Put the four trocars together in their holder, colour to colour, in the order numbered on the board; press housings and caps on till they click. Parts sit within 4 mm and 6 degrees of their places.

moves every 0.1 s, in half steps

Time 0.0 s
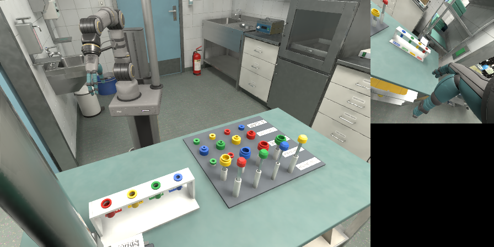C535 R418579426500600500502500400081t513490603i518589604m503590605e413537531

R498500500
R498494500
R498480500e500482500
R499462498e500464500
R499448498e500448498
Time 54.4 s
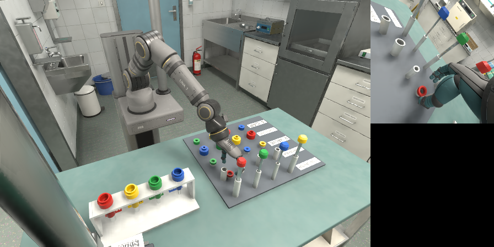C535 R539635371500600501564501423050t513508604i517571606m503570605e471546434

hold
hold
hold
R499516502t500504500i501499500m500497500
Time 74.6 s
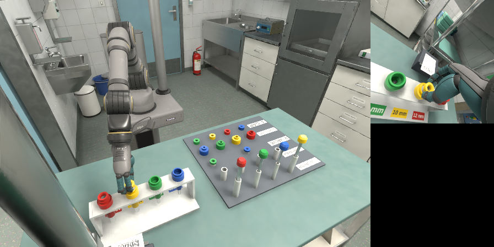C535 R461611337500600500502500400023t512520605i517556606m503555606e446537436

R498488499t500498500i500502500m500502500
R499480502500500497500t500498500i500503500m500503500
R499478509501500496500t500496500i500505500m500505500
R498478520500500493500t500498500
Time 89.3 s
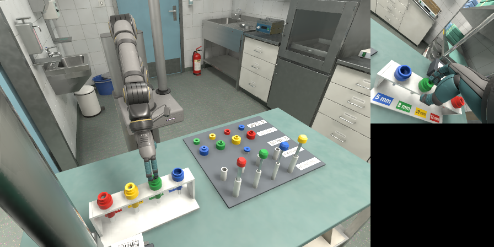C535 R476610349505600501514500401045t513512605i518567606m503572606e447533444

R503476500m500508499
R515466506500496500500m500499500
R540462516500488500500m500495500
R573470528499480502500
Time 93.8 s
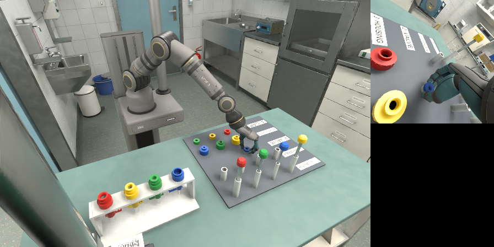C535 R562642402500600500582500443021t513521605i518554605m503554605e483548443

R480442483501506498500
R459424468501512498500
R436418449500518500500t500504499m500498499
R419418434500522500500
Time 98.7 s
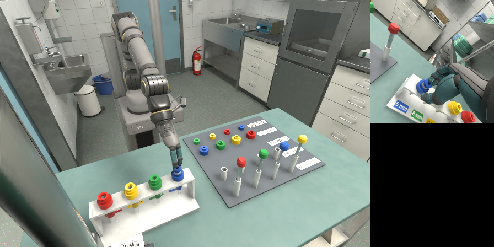C535 R492607356505600501527500404032t513517604i518561606m503561605e449532446

hold
R498504499
R498508499
R498516499
R500524500
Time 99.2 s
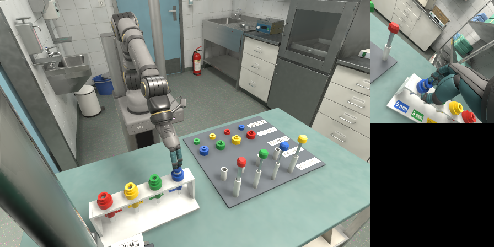C535 R492608356505600501527500404032t513517604i518561606m503561605e449532446

R500528500
R500534500
R500538500i499500500
R500538500m501502501
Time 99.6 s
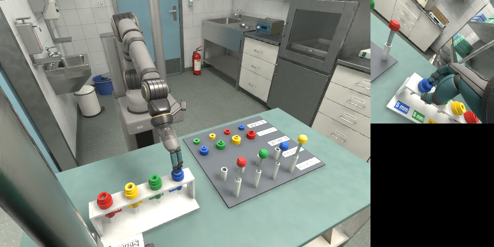C535 R492610356506600499527498404030t513517604i518560605m503559604e449532445

R499534502
Ri500502501m501504502
hold
Rm500505503
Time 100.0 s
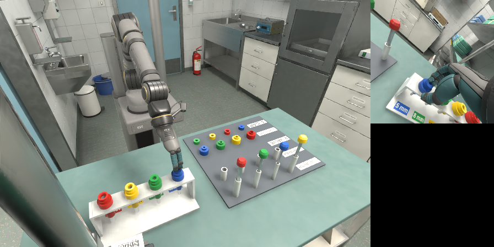C535 R492611355506600498527496404030t513517604i518560605m504559604e449532445

hold
Ri499502501
R497520500m500506503
R497504500
R497496500m500507503
hold
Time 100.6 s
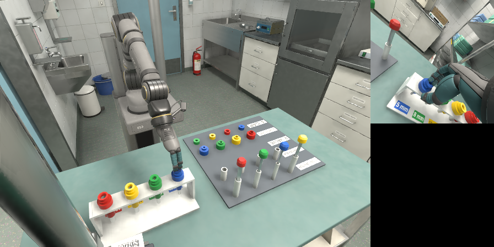C535 R492610356506600500527498404032t513517604i517562606m504560605e449532445

hold
Ri501499500
hold
Rm500502501
Rt500498500i500502500m500504501
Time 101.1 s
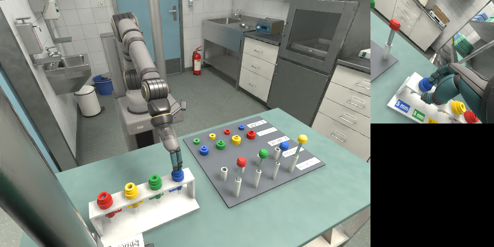C535 R492610356505600501527499404033t513517604i518561606m504564606e449532445

R501498498t500492500i500508499m500510500
R501494498t500487500i500513499m500518499
R503484500t500486500i500513500m500521498
R505472504500498500500m500508499
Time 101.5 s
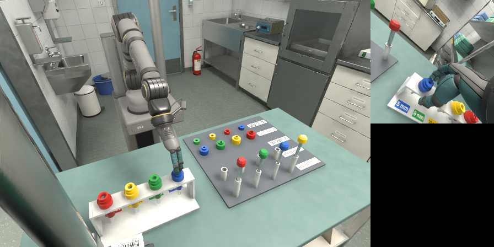C535 R492609356505600501527500404058t513506605i518573605m504580606e449532445

R526462516500492500500i500504500m500499500
R549462531500486500500m500495500
R580474546499478502500
R602492561499472502500
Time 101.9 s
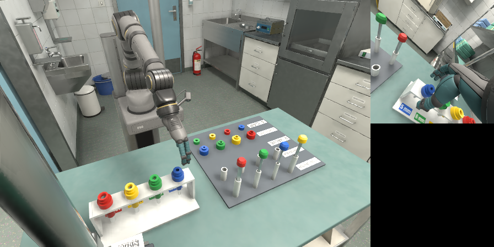C535 R499603360505600501533499406064t513501605i518577605m504578605e450531448

R614510567499468502500
R617522570499466502500
R616530571502466501500
R615532573502468501500
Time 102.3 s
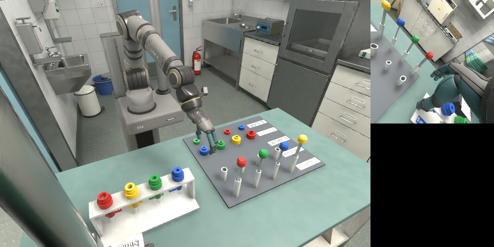C535 R518606371503600501550499414064t513501605i518577605m504578605e454531448

R611532578500468500500
R609532581500468500500
R604532588498468499500
R601534593499468502500
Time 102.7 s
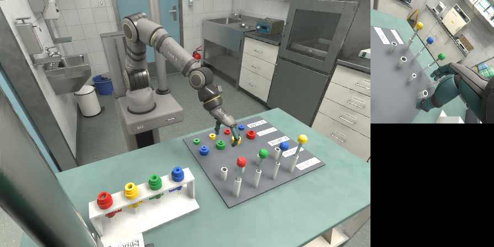C535 R536612385502600502565500424064t513501605i518577605m504578605e460533447

R595534598497468500500
R588534603499468502500
R583536604500468500500
R582538606500468500500
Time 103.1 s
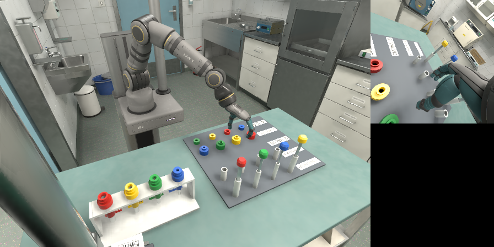C535 R552617402501600501578500438064t513501605i518577605m504578605e467535448

R583542604500468500500
R582546601497468500500
R578554593497470500500
R571560583497474500500
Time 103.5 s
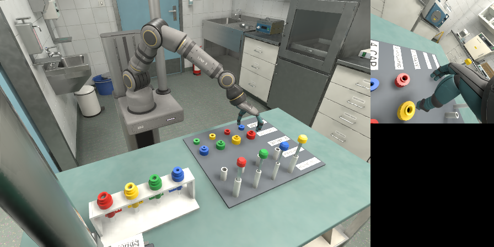C535 R566625419500600500588500453064t513501605i518577605m504578605e476540449

R553562560500482500500
R534556539500488500500
R513538517
R505518506
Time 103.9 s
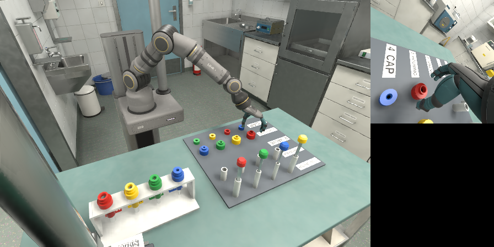C535 R573635427500600500592500461064t513501605i518577605m504578605e484545450

hold
R498500499
hold
hold
R498526499t500505500i500495500m500494500
